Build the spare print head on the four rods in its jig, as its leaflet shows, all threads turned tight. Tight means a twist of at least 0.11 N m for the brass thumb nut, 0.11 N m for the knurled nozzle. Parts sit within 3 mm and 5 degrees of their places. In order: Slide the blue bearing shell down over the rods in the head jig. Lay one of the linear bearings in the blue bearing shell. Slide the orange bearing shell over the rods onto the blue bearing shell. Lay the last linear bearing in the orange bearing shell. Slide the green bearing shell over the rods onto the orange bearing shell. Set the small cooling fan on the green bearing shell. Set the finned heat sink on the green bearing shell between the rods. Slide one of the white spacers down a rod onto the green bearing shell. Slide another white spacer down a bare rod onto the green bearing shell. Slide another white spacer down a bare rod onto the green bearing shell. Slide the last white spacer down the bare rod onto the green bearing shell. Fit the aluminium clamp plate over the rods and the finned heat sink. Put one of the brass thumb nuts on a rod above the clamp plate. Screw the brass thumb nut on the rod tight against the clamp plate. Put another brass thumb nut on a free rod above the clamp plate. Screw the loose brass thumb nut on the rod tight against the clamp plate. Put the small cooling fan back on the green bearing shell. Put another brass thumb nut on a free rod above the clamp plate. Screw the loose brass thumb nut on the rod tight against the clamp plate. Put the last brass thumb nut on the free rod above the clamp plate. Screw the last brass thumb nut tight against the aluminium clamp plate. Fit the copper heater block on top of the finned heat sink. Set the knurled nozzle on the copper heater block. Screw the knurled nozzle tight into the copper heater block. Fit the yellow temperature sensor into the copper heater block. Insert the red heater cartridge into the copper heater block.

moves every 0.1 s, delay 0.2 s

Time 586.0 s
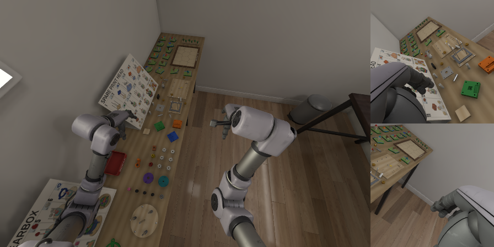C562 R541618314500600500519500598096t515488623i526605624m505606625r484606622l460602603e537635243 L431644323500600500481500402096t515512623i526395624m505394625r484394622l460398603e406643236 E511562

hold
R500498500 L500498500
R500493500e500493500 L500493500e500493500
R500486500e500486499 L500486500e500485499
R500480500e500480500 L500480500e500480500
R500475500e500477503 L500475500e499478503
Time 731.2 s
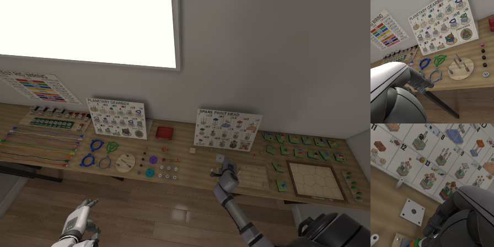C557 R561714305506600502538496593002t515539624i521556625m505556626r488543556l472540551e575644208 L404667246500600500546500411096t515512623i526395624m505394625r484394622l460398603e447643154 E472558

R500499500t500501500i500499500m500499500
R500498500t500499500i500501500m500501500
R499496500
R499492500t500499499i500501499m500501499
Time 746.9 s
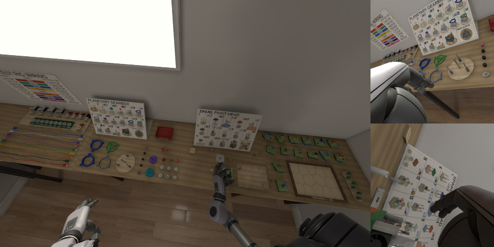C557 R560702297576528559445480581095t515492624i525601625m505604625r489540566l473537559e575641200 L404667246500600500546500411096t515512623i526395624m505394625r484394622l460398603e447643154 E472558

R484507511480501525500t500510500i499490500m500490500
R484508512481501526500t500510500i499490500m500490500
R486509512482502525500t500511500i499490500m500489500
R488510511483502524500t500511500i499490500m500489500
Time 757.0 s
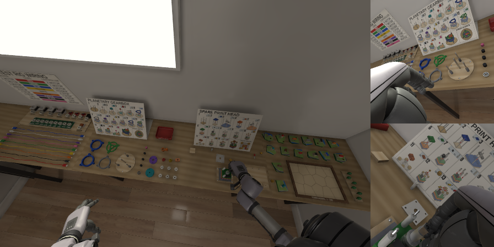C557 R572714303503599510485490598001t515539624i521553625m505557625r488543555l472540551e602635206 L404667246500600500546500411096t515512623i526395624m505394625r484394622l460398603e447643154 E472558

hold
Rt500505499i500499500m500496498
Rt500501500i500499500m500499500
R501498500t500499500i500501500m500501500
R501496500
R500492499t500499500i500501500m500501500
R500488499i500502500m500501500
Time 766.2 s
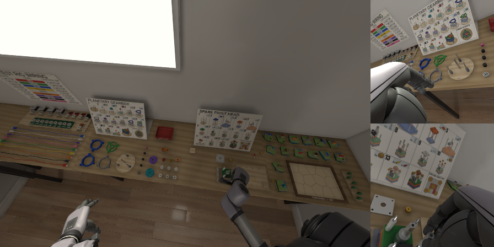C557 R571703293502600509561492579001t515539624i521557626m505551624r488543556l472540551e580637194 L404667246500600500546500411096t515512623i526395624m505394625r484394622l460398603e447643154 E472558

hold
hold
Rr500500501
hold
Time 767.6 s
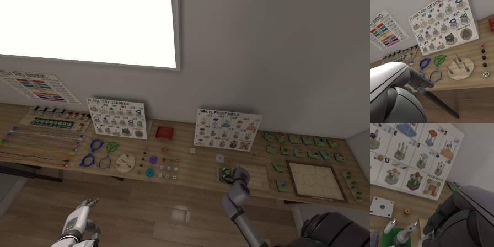C557 R570700293502600508561492579001t515539624i521558625m505552625r488543557l472540551e580637193 L404667246500600500546500411096t515512623i526395624m505394625r484394622l460398603e447643154 E472558

R501505500497500501500
R500505500
R500505500
R500506500
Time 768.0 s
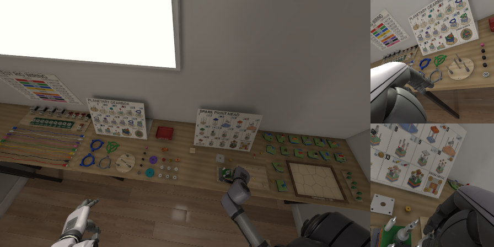C557 R571702293501600506561495579001t515539624i521558625m505552625r488543557l472540551e581637194 L404667246500600500546500411096t515512623i526395624m505394625r484394622l460398603e447643154 E472558

R500506500
R500505500
R500505500
R500505500
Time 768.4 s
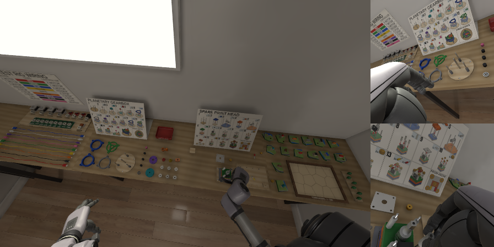C557 R571704292501600506561495579001t515539624i521558625m505552625r488543557l472540551e581638195 L404667246500600500546500411096t515512623i526395624m505394625r484394622l460398603e447643154 E472558

R500505500
hold
hold
hold
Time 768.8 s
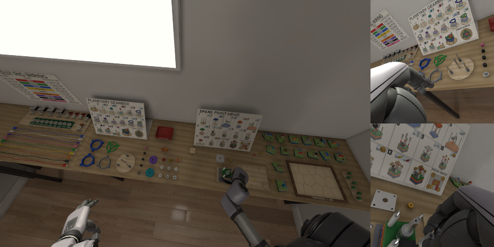C557 R571706293501600506561495579001t515539624i521558625m505552625r488543557l472540551e581638195 L404667246500600500546500411096t515512623i526395624m505394625r484394622l460398603e447643154 E472558

R500504500
R500509500
R500512500
R500513500
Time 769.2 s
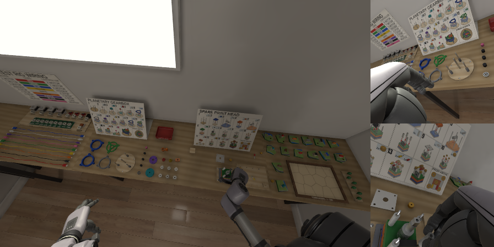C557 R571707293501600506561495579001t515539624i521558625m505552625r488543557l472540551e581638196 L404667246500600500546500411096t515512623i526395624m505394625r484394622l460398603e447643154 E472558

R500512500
R499509500t502507497i499492497r500500499
R499506500
R500504500
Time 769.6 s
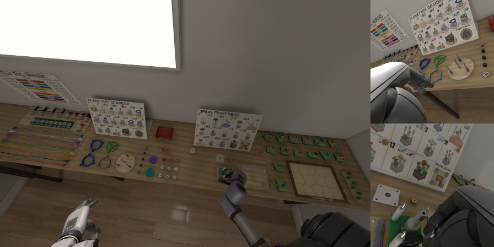C557 R571712293501600506561495579001t515539624i521558625m505552625r488543557l472540551e581639197 L404667246500600500546500411096t515512623i526395624m505394625r484394622l460398603e447643154 E472558

hold
R500500500
hold
hold
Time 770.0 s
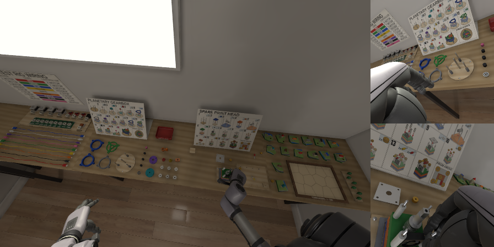C557 R571714293501600506561495579001t515539624i521558625m505552625r488543556l472540551e581639198 L404667246500600500546500411096t515512623i526395624m505394625r484394622l460398603e447643154 E472558

Rt502505499i500495498
R500499500t501502499i500498499
R500497500t500499500i500501500
R500496500m500501500
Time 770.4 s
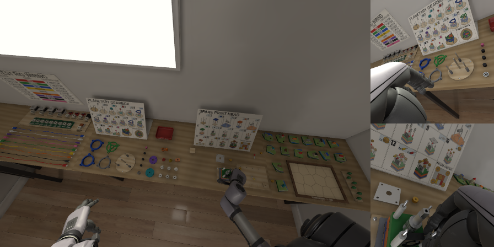C557 R571714293501600506561495579001t515538624i521558625m505552625r488543556l472540551e581639198 L404667246500600500546500411096t515512623i526395624m505394625r484394622l460398603e447643154 E472558

R500492500t500499500m500502500
R500488500t500499500i500501500
R500483500t500497500i500503500m500504500
R500482500t500493500i501507499m500511500r500499503l500499502
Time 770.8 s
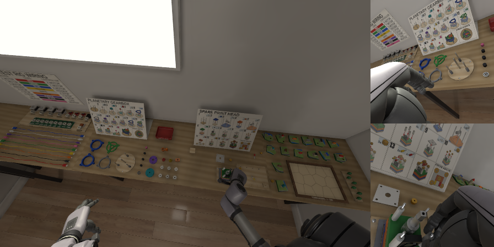C557 R571711293501600506561495579004t515537624i522560626m505553625r488543556l472540551e581639197 L404667246500600500546500411096t515512623i526395624m505394625r484394622l460398603e447643154 E472558

R500488500t500493500m500513500r500499505l500499504
Ri500503500m500508500r500499505l500499504
Ri500500501r500499506l500499504
Rt500499501r500499505l500499504
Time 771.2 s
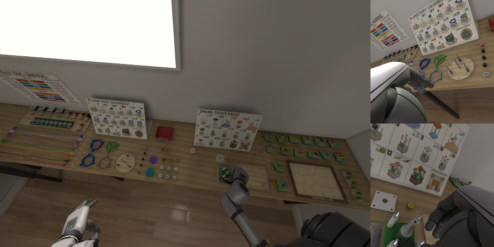C557 R571705293501600506561495579020t515530624i522566625m505565625r488542559l472539554e581638195 L404667246500600500546500411096t515512623i526395624m505394625r484394622l460398603e447643154 E472558

R499497501500499500500t500497501i500501500m500502501r500499504l500499503
R498484508500497500500t500494501i501505500m500505501l500499502
R498473519499493500500t500491500i501509500m500509500
R495481539498486500500t500489500i501510500m500510500
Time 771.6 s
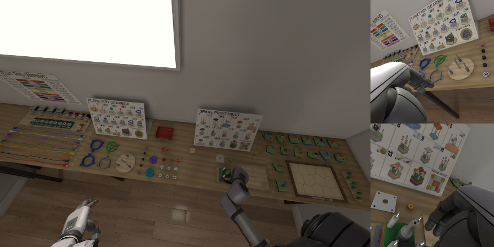C557 R570704293501600505560495580024t515527625i522566625m505567625r489540565l473538559e581638195 L404667246500600500546500411096t515512623i526395624m505394625r484394622l460398603e447643154 E472558

R493498554497480500500t500489500i501511500m500511500
R492518559497479500500t500489500i501510500m500511500
R492532554498480500500t500489500i501511500m500511500
R494540541499485500500t500491500i501509500m500509500
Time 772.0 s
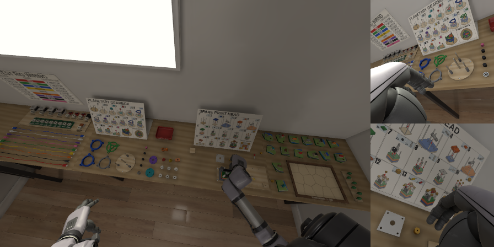C557 R568699311500600503541497591050t515514625i523580626m505580625r489540566l473538559e587642207 L404667246500600500546500411096t515512623i526395624m505394625r484394622l460398603e447643154 E472558

R496540527499490500500
R498536515499494500500
R499526506
R499515500
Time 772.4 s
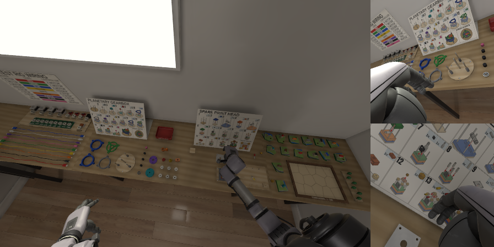C557 R566716327500600500521500598071t515504625i524590626m505590625r489540566l473538559e586646226 L404667246500600500546500411096t515512623i526395624m505394625r484394622l460398603e447643154 E472558

hold
R500500500
hold
R499503500
R495520501
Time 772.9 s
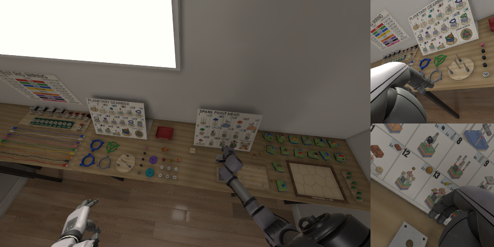C557 R566721328500600500521500598071t515504625i524590626m505590625r489540566l473538559e584647229 L404667246500600500546500411096t515512623i526395624m505394625r484394622l460398603e447643154 E472558

R490536502
R491527501
R497510500
hold
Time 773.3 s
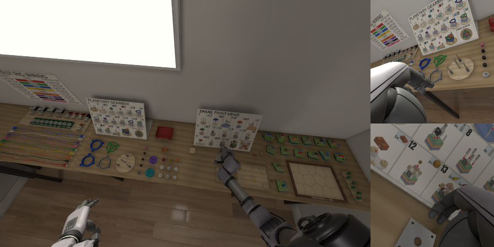C557 R564729328500600500521500598071t515504625i524590626m505590625r489540566l473538559e580648232 L404667246500600500546500411096t515512623i526395624m505394625r484394622l460398603e447643154 E472558

R500500500500499500500
hold
hold
Ri500499500m500498500
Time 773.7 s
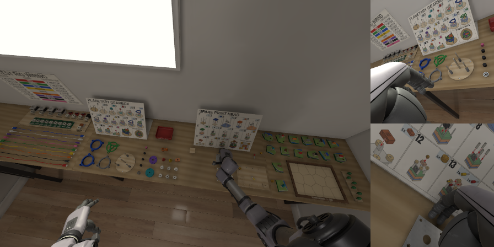C557 R563731328500600500520500598072t515504625i524590626m505590625r489540566l473538559e578649233 L404667246500600500546500411096t515512623i526395624m505394625r484394622l460398603e447643154 E472558

Rt500503500i500496500m500495500
Rm500495500
Ri500496500m500495500
Rt500502500i500496500m500495500
Rt500503500i500496500m500495500
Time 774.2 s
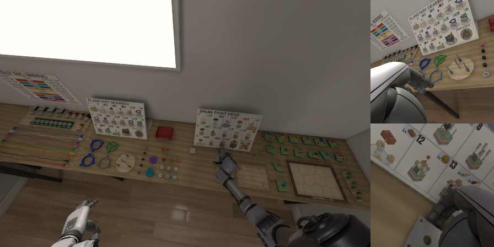C557 R563731328500600500520500598066t515506625i524587626m505586625r489540566l473538559e578649233 L404667246500600500546500411096t515512623i526395624m505394625r484394622l460398603e447643154 E472558

Ri500496500m500495500
Rt500503500i500495500m500495500
Rt500503500i500495500m500495500
Ri500495500m500495500
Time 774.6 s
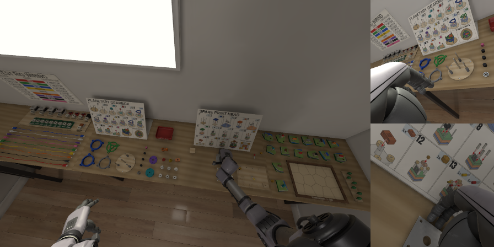C557 R563731328500600500520500598058t515508625i524582626m505580626r489540566l473538559e578649233 L404667246500600500546500411096t515512623i526395624m505394625r484394622l460398603e447643154 E472558

Rt500503500i500495500m500499500
Rt500499500i499495500
R500502499t500500499i500499500m500498500
Rt501507499i500496499m500495499r500500499
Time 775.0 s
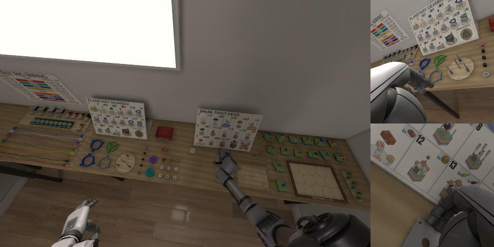C557 R563731328500600500520500598051t515510625i523577626m505576626r489540566l473538559e578649233 L404667246500600500546500411096t515512623i526395624m505394625r484394622l460398603e447643154 E472558

Rr500500498l500500498
Rt501508500i500495500m500494499r500500497
Rt500507500i500496500m500494499r500500497l500500498
Rt500508500i500495500m500494499l500501498
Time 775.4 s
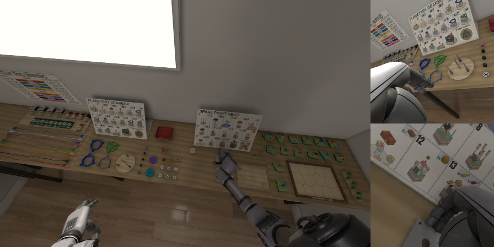C557 R563731328500600500520500598046t515513624i523574625m505574625r489540565l473538559e578649233 L404667246500600500546500411096t515512623i526395624m505394625r484394622l460398603e447643154 E472558

Rt500509499i500495499m500494499r500501498
hold
Rt501511499i500495499m500493498r500501498l500501498
R501500499t501512498m500492498r500501498
R503487501t501514498i500494499r500501497l500501498
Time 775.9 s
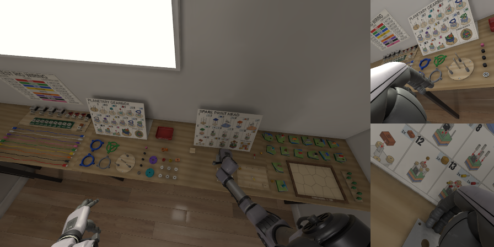C557 R563731328500600500520500598042t515515624i523571625m505572625r488541561l473539556e578649233 L404667246500600500546500411096t515512623i526395624m505394625r484394622l460398603e447643154 E472558

R506470503
R512455503500499500500t501516497i499493498m500491497r500500498l500500498
R516450497500498500500
R516453482500497500500
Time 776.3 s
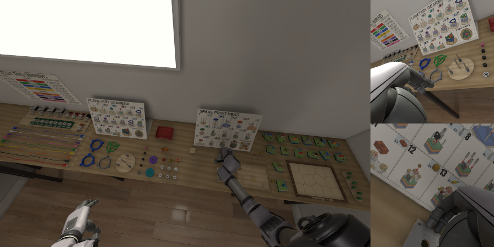C557 R565722329500600500520500598041t515515624i523570625m505572626r488542558l472540553e581648231 L404667246500600500546500411096t515512623i526395624m505394625r484394622l460398603e447643154 E472558

R513460468
R511468456499498500500t502517498m500490497r500501499l500501499
R509476452499498500500
R506485452
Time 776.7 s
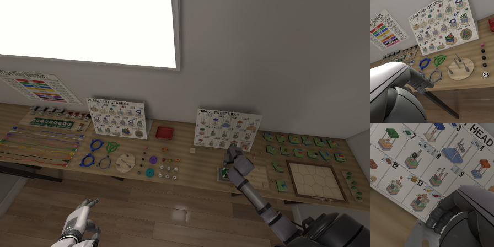C557 R571703320500600500517500599041t514515624i523570625m505572625r488542557l472540552e596642222 L404667246500600500546500411096t515512623i526395624m505394625r484394622l460398603e447643154 E472558

R504495459500499501500
R502505471
R501511484
R500508494
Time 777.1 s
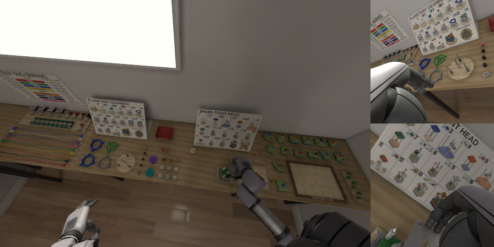C557 R573698301500600500514500599041t514515624i523570625m505572625r488543556l472540551e604633205 L404667246500600500546500411096t515512623i526395624m505394625r484394622l460398603e447643154 E472558

hold
R501501500
hold
hold
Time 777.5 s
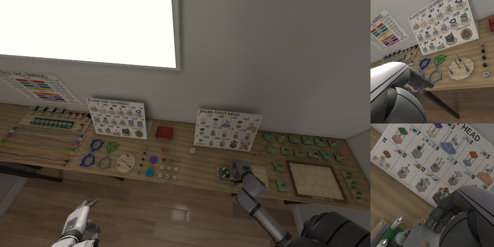C557 R573701298499600500514500599041t514515624i523570625m505572625r488543556l472540551e603632201 L404667246500600500546500411096t515512623i526395624m505394625r484394622l460398603e447643154 E472558

hold
R496499501500499499500
R492499503
R488499505500500499500
R488499505500500499500
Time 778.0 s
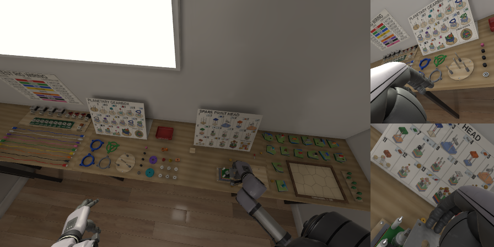C557 R573701298500600500514500599041t514515624i523570625m505572625r488543556l472540551e602632201 L404667246500600500546500411096t515512623i526395624m505394625r484394622l460398603e447643154 E472558

R488499505500499499500
R490500504
R494502503
R497503501
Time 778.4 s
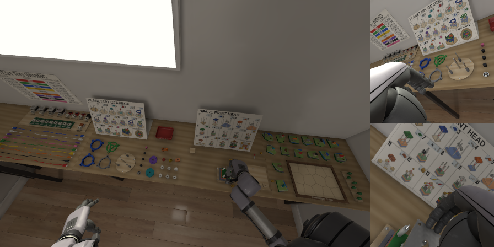C557 R568701300502600500513500599041t514515624i523570625m505572625r488543556l472540551e595636202 L404667246500600500546500411096t515512623i526395624m505394625r484394622l460398603e447643154 E472558

hold
R500501500
hold
hold
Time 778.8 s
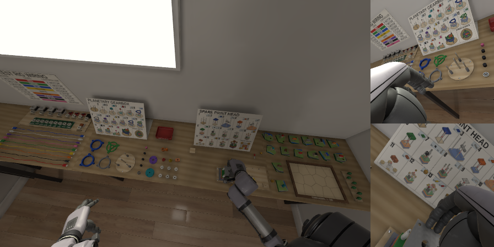C557 R566701301502600500513500599041t514515624i523570625m505572625r488543556l472540551e592638202 L404667246500600500546500411096t515512623i526395624m505394625r484394622l460398603e447643154 E472558

hold
R500502500
R500503500
R500504500
R500504500
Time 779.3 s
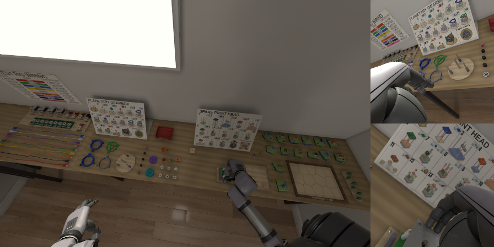C557 R566702301502600500513500599041t514515624i523570625m505572625r488543556l472540551e592638202 L404667246500600500546500411096t515512623i526395624m505394625r484394622l460398603e447643154 E472558

R500505500
R500505500
R500504500
R500504500
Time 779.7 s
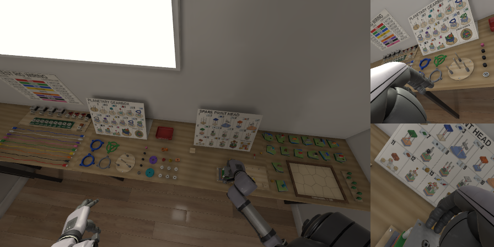C557 R566704301502600500513500599041t514515624i523570625m505572625r488543556l472540551e592638202 L404667246500600500546500411096t515512623i526395624m505394625r484394622l460398603e447643154 E472558

R500504500
R500504500
R500505499
R500500499
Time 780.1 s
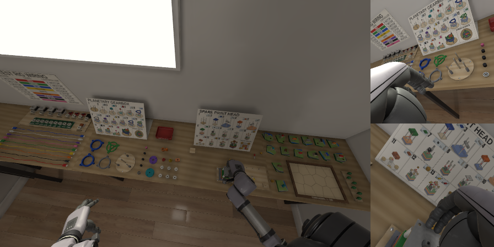C557 R566705301502600500513500599041t514515624i523570625m505572625r488543556l472540551e591638203 L404667246500600500546500411096t515512623i526395624m505394625r484394622l460398603e447643154 E472558

hold
hold
hold
hold
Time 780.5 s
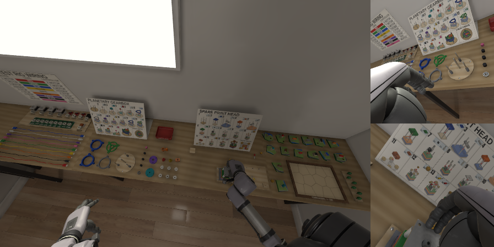C557 R566705301502600500513500599041t514514624i523569625m505572625r488543556l472540551e591638203 L404667246500600500546500411096t515512623i526395624m505394625r484394622l460398603e447643154 E472558

hold
R500495499
R501490499
R505488500500500499500
R510490500
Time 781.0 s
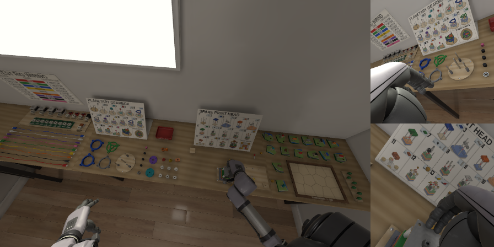C557 R566704301502600500513500599041t514514624i523570625m505572625r488543556l472540551e592638202 L404667246500600500546500411096t515512623i526395624m505394625r484394622l460398603e447643154 E472558

R512493499
R512496499
R510497499
R508498499
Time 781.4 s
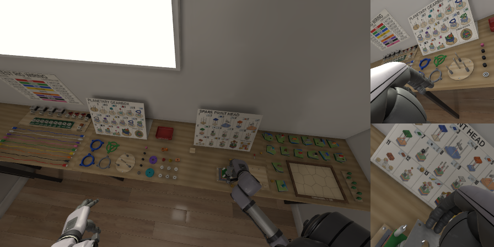C557 R570700301503600500513500599041t514514624i523570625m505572625r488543556l472540551e597636202 L404667246500600500546500411096t515512623i526395624m505394625r484394622l460398603e447643154 E472558

hold
R501500500
R500500500500500499500
hold
